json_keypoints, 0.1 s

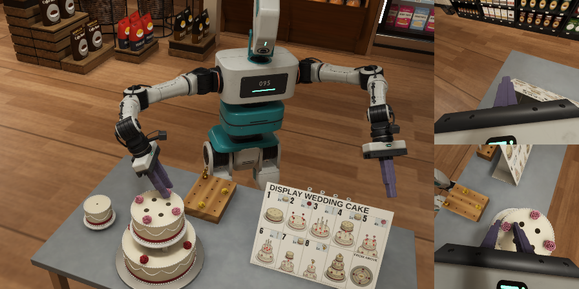R 511 -471 1068, 16 40 -90, 93 -37 1, 37. L 761 204 1132, 70 -6 -71, -6 -100 3, 0. Base. Camera 1504 -615 1979, -77 24 -59, 27 96 4
{"right": {"points": [491.9, -518.5, 1176.5, 484.8, -460.2, 1068.0, 538.1, -481.3, 1068.3]}, "left": {"points": [677.3, 211.5, 1217.2, 760.6, 193.9, 1132.0, 761.8, 213.8, 1131.4]}, "base": [0.0, 0.0, 0.000]}

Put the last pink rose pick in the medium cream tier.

{"right": {"points": [491.9, -518.5, 1176.6, 481.2, -458.9, 1068.1, 541.5, -482.7, 1068.4]}}
